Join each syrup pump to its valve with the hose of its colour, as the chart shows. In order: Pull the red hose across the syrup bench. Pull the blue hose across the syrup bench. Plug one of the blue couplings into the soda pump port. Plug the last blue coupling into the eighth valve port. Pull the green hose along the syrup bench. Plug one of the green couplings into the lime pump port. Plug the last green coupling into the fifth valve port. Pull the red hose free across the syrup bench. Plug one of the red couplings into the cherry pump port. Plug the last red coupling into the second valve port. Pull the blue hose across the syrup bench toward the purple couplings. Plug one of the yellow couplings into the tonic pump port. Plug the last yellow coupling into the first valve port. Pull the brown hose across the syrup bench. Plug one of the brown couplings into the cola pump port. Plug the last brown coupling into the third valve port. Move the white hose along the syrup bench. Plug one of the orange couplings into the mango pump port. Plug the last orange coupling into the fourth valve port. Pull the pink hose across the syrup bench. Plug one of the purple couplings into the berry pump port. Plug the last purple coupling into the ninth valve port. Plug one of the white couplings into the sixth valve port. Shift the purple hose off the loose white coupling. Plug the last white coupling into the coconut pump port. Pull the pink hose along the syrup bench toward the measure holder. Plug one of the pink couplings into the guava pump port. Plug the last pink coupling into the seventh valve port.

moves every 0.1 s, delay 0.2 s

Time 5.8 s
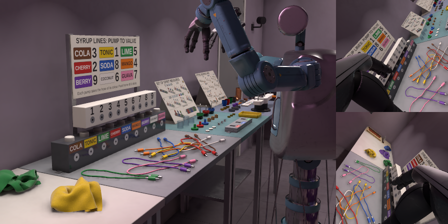C510 R564509761488598485427481434096t515488623i521606624m504606625e617528780 L525509580496598519540519410096t515512623i521394624m504394625e567528541

R500519501499500499500e498520502 L500519500e496520500
R500518500e498519502 L500519500e496519500
R500518500500500500500e498519502 L500518500e497519499
R500517500e499518503 L500518500e497518499
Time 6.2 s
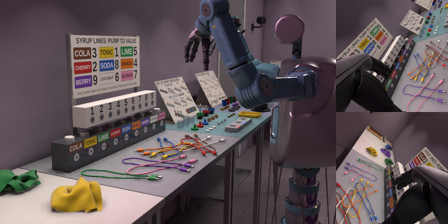C510 R564517761489598484427481434096t515488623i521606624m504606625e616537781 L525517580496598519540519410096t515512623i521394624m504394625e566537541

R500517500e498518503 L500517500e495518500
R500521500e497522503 L500520500e495521500
R500521500e497522503 L500521500e496521499
R500520500e498521503 L500520500e497521498
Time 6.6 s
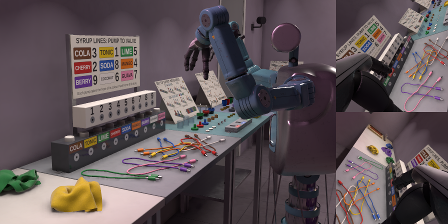C510 R564525761489598485427481434096t515488623i521606624m504606625e615545782 L525525580495598519540519410096t515512623i521394624m504394625e564545540

R500520500e498521503 L500520500e497520498
R500519500e498520503 L500519500e496520499
R500519500e498520503 L500519500e496520499
R501518500e497520503 L501518500e497519498
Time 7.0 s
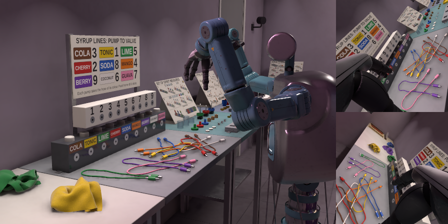C510 R564533761489598485427481434096t515488623i521606624m504606625e615554783 L525533580496598519540519410096t515512623i521394624m504394625e563554540

R501517500e496519503 L501517500e496519499
R501515500e495518503 L500515500e494517500
R500512500e495515502 L500513500e494515501
R500509500e497510501 L501509500e496510500
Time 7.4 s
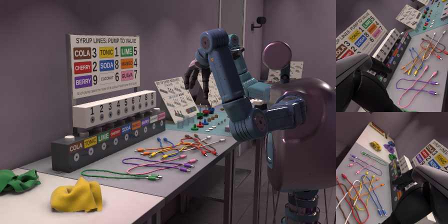C510 R564541761488598485427481434096t515488623i521606624m504606625e613563784 L525541580495598519540519410096t515512623i521394624m504394625e561563539

R501505500e499506501 L502505500e500507499
R502502500
L500501500
hold
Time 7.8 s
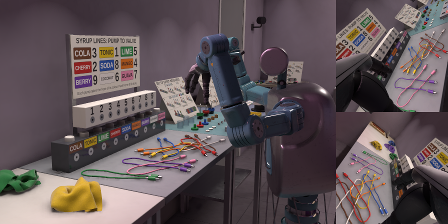C510 R565543761488598485427481434096t515488623i521606624m504606625e612565785 L526543580495598519540519410096t515512623i521394624m504394625e560566539

hold
R499504500 L499504500
R498511500e499511501 L498511500e498510500
R497520500e498519503 L497519500e497518499
R497525501e498524504 L497525501e497523497
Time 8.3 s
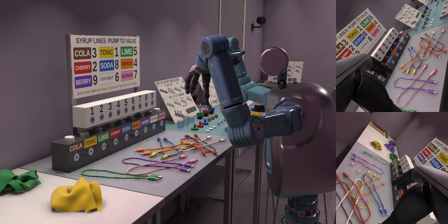C510 R565544761489598485427481434096t515488623i521606624m504606625e613567785 L526544580495598519540519410096t515512623i521394624m504394625e560567539

R499523500e498524504 L499523500e497523497
R502517500e497520503 L502517499500500500500e495520499
R503510499e495513502 L503510499e494513501
R503503499 L503503500
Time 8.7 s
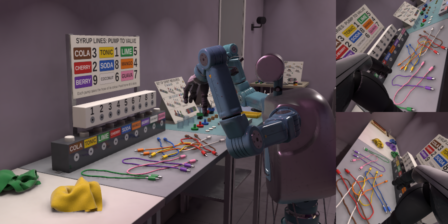C510 R564554761489598485427481434096t515488623i521606624m504606625e611577787 L525554580496598519540519410096t515512623i521394624m504394625e559577538

hold
R501499500
R499501501500500500500
hold
